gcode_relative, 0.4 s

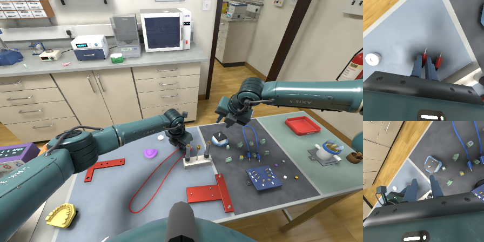R 557 -166 169, 41 11 -91, -36 -89 -27, 32. L 566 -2 14, 21 -15 -97, -60 -80 -1, 10. Base. Head 0 42. Camera 112 0 577, 74 0 -67, 0 -100 0

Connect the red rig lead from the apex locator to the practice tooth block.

T1 G91 G1 X1.7 Y37.4 Z-27.3 A-1.4 B4.4 C-1.7 S31.6
T2 G91 G1 X-5.9 Y9.9 Z45.2 A-1.1 B-1.2 C0.1 S0.0
